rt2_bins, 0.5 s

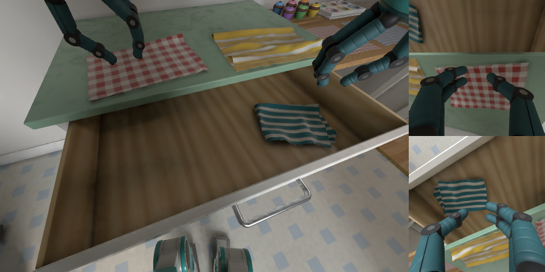R 401 -238 882, 14 9 -99, 8 99 10, 31, tips 0 -25 145, 12 24 146, -12 24 146. L 450 155 902, 18 -17 -97, -22 96 -20, 35, tips 0 27 146, 12 -26 147, -12 -26 147. Base. Head 0 57. Camera 179 1 1030, 54 0 -84, 0 -100 0

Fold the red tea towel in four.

0 128 128 128 128 128 128 192 128 128 128 128 128 128 128 128 128 128 128 128 128 128 128 183 128 128 128 128 128 128 128 128 128 130 131 120 128 128
